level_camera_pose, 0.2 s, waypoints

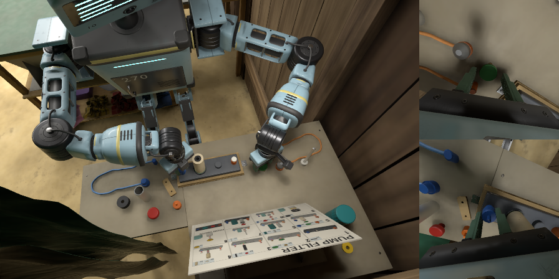R -151 818 328, 0 100 -1, 73 1 68, 29. L 158 856 355, 1 100 -1, -86 0 -52, 56. Base. Camera 889, -5 87 48, 100 6 0
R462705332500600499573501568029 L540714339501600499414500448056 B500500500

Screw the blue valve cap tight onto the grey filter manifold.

R462704332500600499597500523021
